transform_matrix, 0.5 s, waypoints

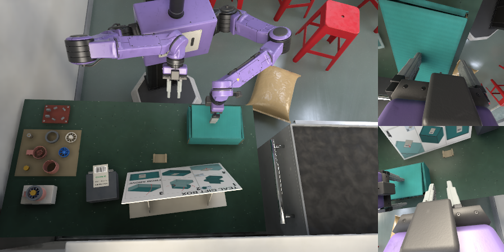R 377 -103 212, 62 -19 -77, -29 -96 0, 30. L 454 61 115, 1 0 -100, -96 29 -1, 94. Base. Camera 846 -299 1214, -30 20 -93, 30 95 11
right matrix: 0.732 -0.291 0.616 0.377 -0.223 -0.957 -0.187 -0.103 0.643 0.000 -0.765 0.212; gripper: 0.030
left matrix: -0.288 -0.958 0.010 0.454 -0.958 0.288 0.000 0.061 -0.003 -0.010 -1.000 0.115; gripper: 0.094
base: 0.000 0.000 0.000

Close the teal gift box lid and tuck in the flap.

right matrix: 0.732 -0.291 0.616 0.377 -0.223 -0.957 -0.187 -0.104 0.643 -0.001 -0.766 0.212
left matrix: -0.289 -0.957 0.017 0.453 -0.957 0.289 -0.007 0.061 0.002 -0.018 -1.000 0.114
base: 0.000 0.000 -0.001
